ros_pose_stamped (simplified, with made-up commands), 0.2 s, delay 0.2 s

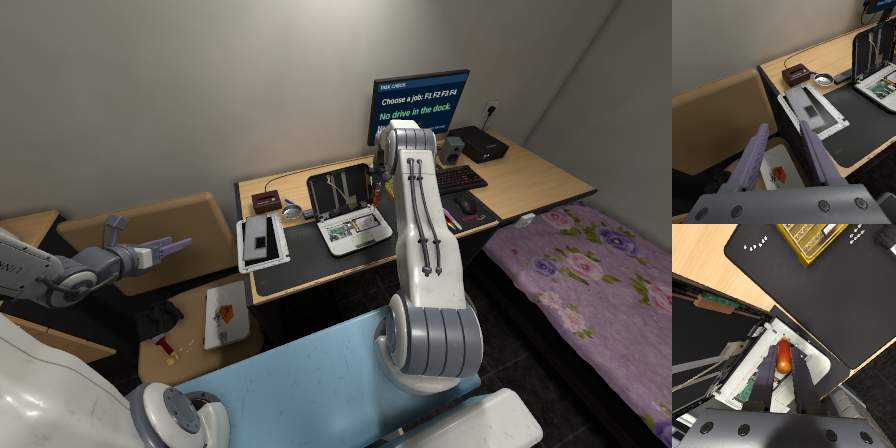R 821 -417 120, 0 0 -100, -81 -59 0, 19. L 712 244 253, 71 -33 -62, -42 -91 0, 45. Camera 233 -27 726, 62 -23 -75, -34 -94 0
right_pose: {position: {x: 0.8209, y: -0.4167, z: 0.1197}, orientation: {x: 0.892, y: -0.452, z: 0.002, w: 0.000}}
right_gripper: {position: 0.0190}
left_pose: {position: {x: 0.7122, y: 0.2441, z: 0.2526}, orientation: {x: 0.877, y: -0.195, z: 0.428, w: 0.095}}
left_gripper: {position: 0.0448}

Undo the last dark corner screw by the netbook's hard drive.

right_pose: {position: {x: 0.8219, y: -0.4173, z: 0.1257}, orientation: {x: 0.867, y: -0.499, z: -0.002, w: 0.000}}
right_gripper: {position: 0.0000}
left_pose: {position: {x: 0.7124, y: 0.2441, z: 0.2525}, orientation: {x: 0.877, y: -0.195, z: 0.428, w: 0.095}}
